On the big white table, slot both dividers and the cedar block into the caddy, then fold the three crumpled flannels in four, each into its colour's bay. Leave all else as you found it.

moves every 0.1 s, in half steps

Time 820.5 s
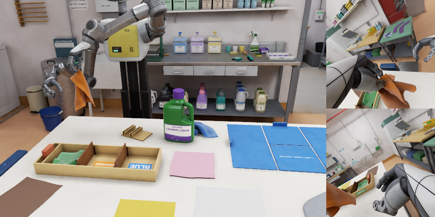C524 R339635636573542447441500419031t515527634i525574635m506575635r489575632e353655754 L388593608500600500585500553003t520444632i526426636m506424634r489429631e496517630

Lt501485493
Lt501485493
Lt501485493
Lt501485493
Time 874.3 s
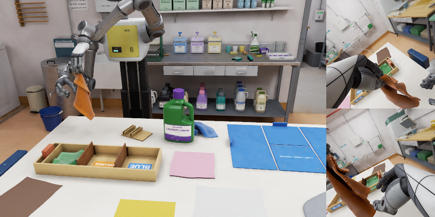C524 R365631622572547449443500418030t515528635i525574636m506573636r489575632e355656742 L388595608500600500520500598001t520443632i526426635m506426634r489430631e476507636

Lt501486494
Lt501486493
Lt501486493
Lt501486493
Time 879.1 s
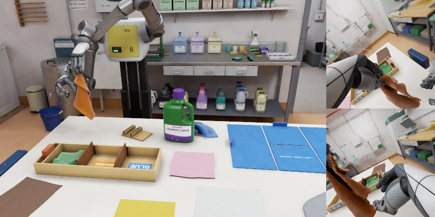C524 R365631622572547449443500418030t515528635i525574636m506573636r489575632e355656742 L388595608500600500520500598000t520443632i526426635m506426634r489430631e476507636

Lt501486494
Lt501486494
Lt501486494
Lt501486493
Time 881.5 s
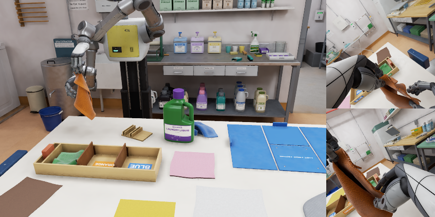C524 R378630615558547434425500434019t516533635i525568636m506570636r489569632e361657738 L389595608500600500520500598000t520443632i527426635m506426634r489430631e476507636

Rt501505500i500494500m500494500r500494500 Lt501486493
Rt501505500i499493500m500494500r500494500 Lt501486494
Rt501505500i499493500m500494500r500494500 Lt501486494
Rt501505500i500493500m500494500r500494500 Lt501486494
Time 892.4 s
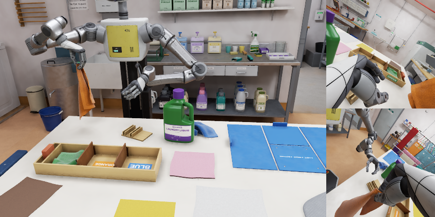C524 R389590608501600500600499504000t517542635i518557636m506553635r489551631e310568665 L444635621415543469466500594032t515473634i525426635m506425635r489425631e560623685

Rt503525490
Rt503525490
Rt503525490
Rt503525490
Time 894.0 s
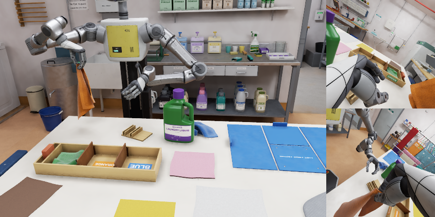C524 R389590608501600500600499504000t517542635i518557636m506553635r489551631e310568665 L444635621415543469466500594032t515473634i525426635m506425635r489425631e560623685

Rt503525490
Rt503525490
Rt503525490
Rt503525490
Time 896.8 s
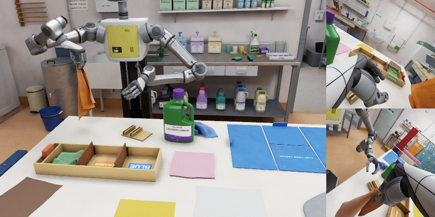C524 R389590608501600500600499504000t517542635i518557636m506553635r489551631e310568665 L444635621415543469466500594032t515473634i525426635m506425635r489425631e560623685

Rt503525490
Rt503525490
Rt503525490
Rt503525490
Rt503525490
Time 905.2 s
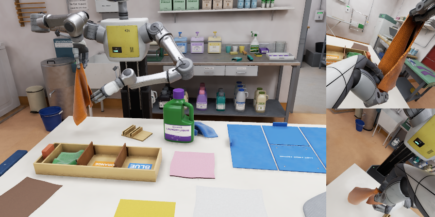C524 R389590608496596471505529596000t517542635i518557636m506553635r489551631e328535654 L401637618419554522526500597032t515473634i525426635m506425635r489425631e535607645

Rt503525490 L494496510e494500497
Rt503525490 L498498505e496500497
Rt503525490 Le497500499
Rt503525490 Lt500498500m500501500r500502500
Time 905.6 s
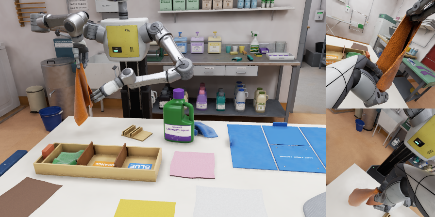C524 R389590608496596471505529596000t517542635i518557636m506553635r489551631e328535654 L400637619419554522526500597032t515473634i525426635m506425635r489425631e535607644

Rt503525490 Lt501495500i500504500m500504500r500505500
Rt503525490 L498498501
Rt503525490 Lt501496500m500504500r500505500
Rt503525490 Lt501496500i500504500m500504500r500505500
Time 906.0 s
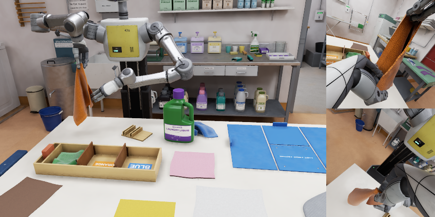C524 R389590608496596471505529596000t517542635i518557636m506553635r489551631e328535654 L400637619419554522526500597024t515469634i525429635m506429635r489429631e534608644

Rt503525490 L501498502m500504500r500505500
Rt503525490 Lt501497500i500504500m500504500r500505500
Rt503525490 Lt501497500i500504500m500504500r500505500
Rt503525490 Lt501496500i500504500m500504500r500505500
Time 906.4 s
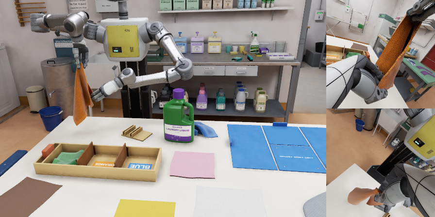C524 R389590608496596471505529596000t517542635i518557636m506553635r489551631e328535654 L400637619419554522526500597016t516465634i525433635m506433635r489435631e534607644

Rt503525490 Li500504500m500504500r500505500
Rt503525490 Lt501497500i500504500m500504500r500505500
Rt503525490 Lt501497500i500504500m500504500r500505500
Rt503525490 Lt501497500i500504500m500504500r500505500
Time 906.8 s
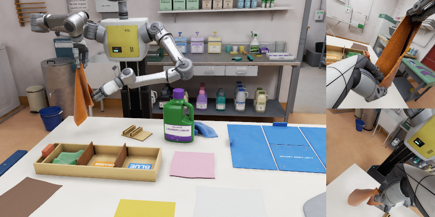C524 R389590608496596471505529596000t517542635i518557636m506553635r489551631e328535654 L400637619419554522526500597006t517461634i525439635m506439635r489442631e534607644

Rt503525490 Lt501497500i500504500m500504500r500505500
Rt503525490 Lt501497500i500505500m500504500r500505500
Rt503525490 Lt501496500i500505500m500505500
Rt503525490 Lt501495500i500506500m500505500
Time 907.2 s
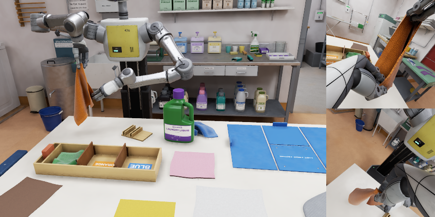C524 R389590608496596471505529596000t517542635i518557636m506553635r489551631e328535654 L400637619419554522526500597001t517460635i525443636m506442636r489448632e534607644

Rt503525490 Lt501494500i499506499m500506500
Rt503525490 Lt501494498i499504498m500503498
Rt503525490 Lt502484495i497509497m500506497
Rt503525490 Lt503475491i496514495m500509496
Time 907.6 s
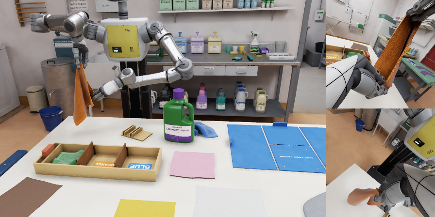C524 R389590608496596471505529596000t517542635i518557636m506553635r489551631e328535654 L400637619419554522526500597000t517461636i525446636m506444636r489449631e534607644

Rt503525490 Lt503472489i496514494m499509496
Rt503525490 Lt503472489
Rt503525490 L500498500t503473489m499509495
Rt503525490 L499498498t503473490
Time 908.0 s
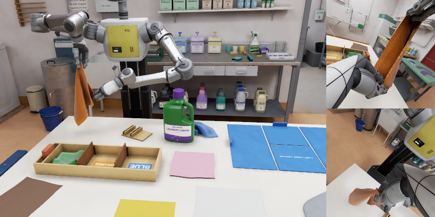C524 R389590608496596471505529596000t517542635i518557636m506553635r489551631e328535654 L400637619419554522526500597000t517459635i522444636m506445636r489449631e534607644

Rt503525490 L499498498t503473490
Rt503525490 L499498498t503474490
Rt503525490 L498498496t503474490
Rt503525490 L498498496t503474490
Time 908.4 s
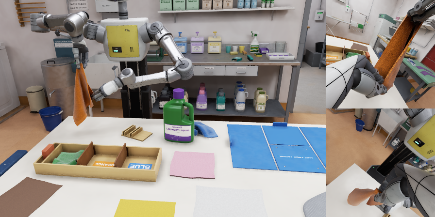C524 R389590608496596471505529596000t517542635i518557636m506553635r489551631e328535654 L400637618419554522526500597000t517458635i522444636m507445636r489449631e534607644

Rt503525490 L498500496t503474490
Rt503525490 L498500496t503474490
Rt503525490 L499498498t503474490
Rt503525490 L499498498t503474490
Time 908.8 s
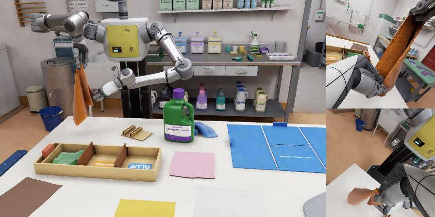C524 R389590608496596471505529596000t517542635i518557636m506553635r489551631e328535654 L399637617419554522526500597000t517458635i522444636m507445636r489449631e534607644

Rt503525490 Lt503474490
Rt503525490 L500498500t503474490
Rt503525490 Lt503474490
Rt503525490 Lt503474490
Rt503525490 Lt503474490
Rt503525490 Lt503474490
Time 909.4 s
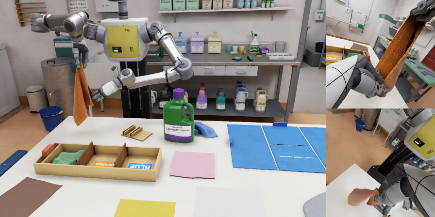C524 R389590608496596471505529596000t517542635i518557636m506553635r489551631e328535654 L399637616419554522526500597000t517458635i522444636m507445636r489449631e533607643

Rt503525490 Lt503474490
R498500501502506499500t503525490 L499496498498502496500t503474490
R496504497504516495500t503525490e500502500 L499492494499502494500t503474490
R491508491507530492500t503525490 L500486487497502490500t503474490
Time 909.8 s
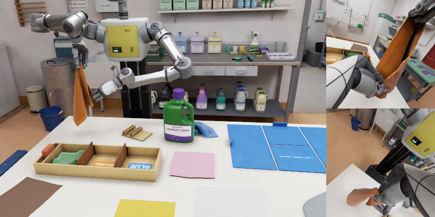C524 R388591608496596474513527595000t517542635i518557636m506553635r489551631e328535654 L399636615421557522527500596000t517458635i522444636m507445636r489449631e533604642

R486512487509540488500t503525490 L502482483495502487500t503474490
R483514484513548486500t503526490 L504478478491502484500t503474490
R482516483514552488500t503526490 L503478476492500481500t503474490
R480516484514554488500t503525490 L506478477492502481500t503474490
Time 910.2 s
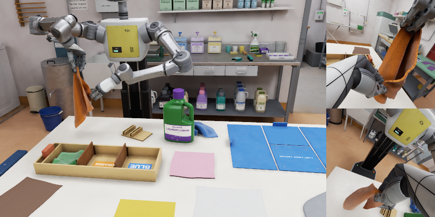C524 R385594604497599484547515587000t517542635i518557636m506553635r489551631e324539655 L400633610428566520528502596000t517458635i522444636m507445637r489449631e531593635

R479514486515554490500t503525490e482516509 L508478477492502481500t503474489
R476514486513554491500t503526490e482512509 L510478476493502483500t503474489
R476514486512554493500t503526490e480512513 L509478475493502483500t503474489
R476518486511556494500t503526490e476516515 L511478474492502481500t503474490
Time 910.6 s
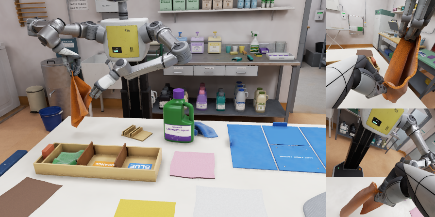C524 R381597601498600494574505567000t517542635i518557636m506553635r489551631e320541658 L402630605435574518529503596000t517458635i522444636m507445636r489449631e529580630

R476518486509556495500t503525490e474514519 L511476474492502481500t503474490
R475520486507556496500t503525490e471512522 L511474474492502481500t503474490
R475520486504556498500t503525490e470508525 L511472474492504481500t503474490
R477522487501556497500t503526490e470504528 L509472475494504480500t503474490
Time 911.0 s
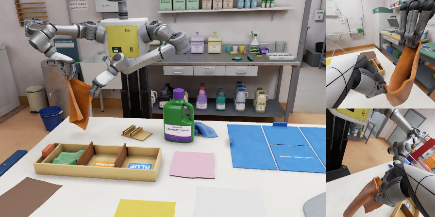C524 R375602598500600501596500527000t517542635i518557636m506553635r489551631e313543663 L405625598447584514532504595000t517458635i522444636m507445637r489449631e526565627

R480522488499556498500t503526490 L508472473494502480500t503474490
R482520487498556501500t503526490 L505472472492502481500t503474489
R482520487498558501500t503525490 L505474475492504481500t503474489
R485520485498558501500t503525489 L503476476494504480500t503474489
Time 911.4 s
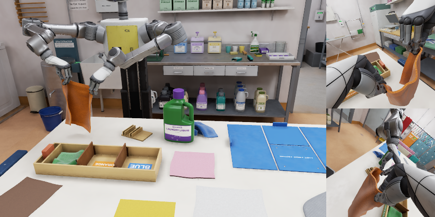C524 R371607594500600501599500486000t517542635i518557636m506553635r489551631e307542670 L406620592459590511535504594000t517458635i522444636m507445637r489449631e521552625

R486518487497556499500t503526489e485484522 L503478476494502480500t503474490e459436495
R488516486497556499500t503526490 L501480477492502481500t503474490
R487512484498558501500t503526490 L501480477491502480500t503474490
R489512483498558501500t503526490 L501482477494504480500t503474490
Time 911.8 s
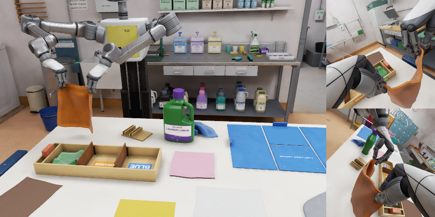C524 R367611590500600501585500448000t517542635i518556636m506553635r489551631e303538675 L407616586472596508537503593000t517458635i522444636m507445637r489449631e514540625

R489508483498558501500t503526490 L501484477494504480500t503474489
R489508483498556501500t503526490 L503488476492502481500t503474489
R489506483498556501500t503526490 L502490478492502481500t503474489
R487504484498556501500t503525489 L506492477494504480500t503474489
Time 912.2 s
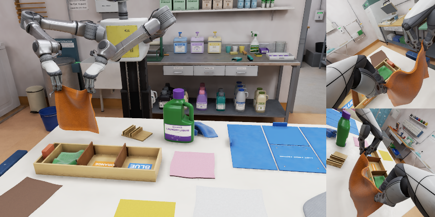C524 R364613586501600501558500418000t517542635i518557636m506553635r489551631e303533677 L407615581485599504539502592000t517458635i522444636m507445637r489449631e506532625

R485502485496556502500t503525489 L506492478494504480500t503474490
R483502484496554502500t503525489e502514492 L509494479493502483500t503474490e465476503
R481502485498550501500t503526490 L510496481494502485500t503474490
R487500489500538500500t503526490 L510496485496502488500t503474489
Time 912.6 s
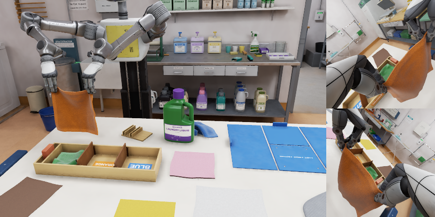C524 R360613583500600500528500404000t517542635i518556636m506553635r489551631e303535677 L409614576496600501541501591000t517458635i522444636m507444637r489449631e500527626

R494498494500526500500t503526490 L509496491497502490500t503475489
R499498498499514503500t503526490 Lt503475489
Rt503526490 Lt503474490
Rt503526490 Lt503474490
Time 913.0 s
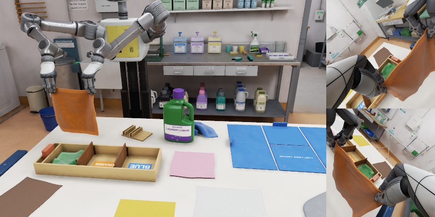C524 R359614582500600500516500401000t517542635i518556636m506553635r489551631e303536676 L410614575500600500542500591000t517458635i522444636m507445637r489449631e498525626

Rt503525490 Lt503474490
Rt503525490 Lt503474490
Rt503525490 Lt503474490
Rt503525490 L504498503t503474490
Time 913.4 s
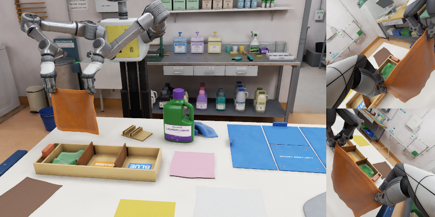C524 R359614582500600500516500401000t517542635i518556636m506553635r489551631e303536676 L410614575500600500542500591000t517458635i522444636m507445637r489449631e498525626

R505496502t503525490 L506498503t503474489
Rt503525490 Lt503475489
Rt503525490 Lt503475489
Rt503525490 Lt503474490
